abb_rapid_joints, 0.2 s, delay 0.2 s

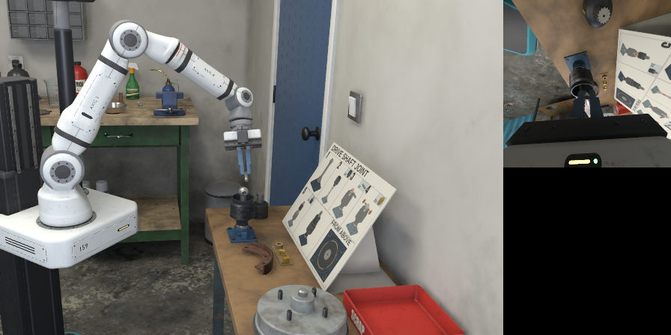R joints -50 23 101 -34 64 127, 474 318 184, 35 -36 -87, 84 53 11, 9. Torso joints 453. Camera 1177 -907 648, -46 83 -30, 87 50 4
MoveAbsJ [-49.9,23.5,100.8,-33.8,63.6,126.6], vmax, fine, tool0;
g_MoveTo 8.8;
Set_torso [452.8];

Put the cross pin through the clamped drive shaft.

MoveAbsJ [-54.9,28.6,104.0,-43.4,67.1,129.4], vmax, fine, tool0;
g_MoveTo 0.0;
